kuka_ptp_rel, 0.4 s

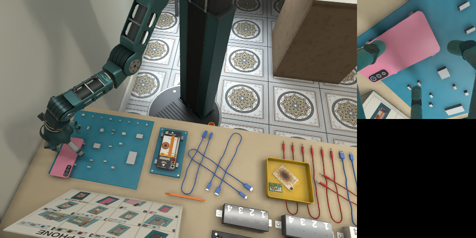R joints -9 38 61 -21 -66 -147, 641 48 52, -1 0 -100, -93 38 1, 98, tips 0 -57 152, 50 29 152, -50 29 152. Torso joints 650. Base. Camera 546 582 860, -31 -37 -88, -75 67 -1

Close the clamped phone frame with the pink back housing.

PTP_REL {A1 1.83, A2 2.23, A3 -6.26, A4 0.37, A5 4.41, A6 -0.30}
GRIP(98.3)
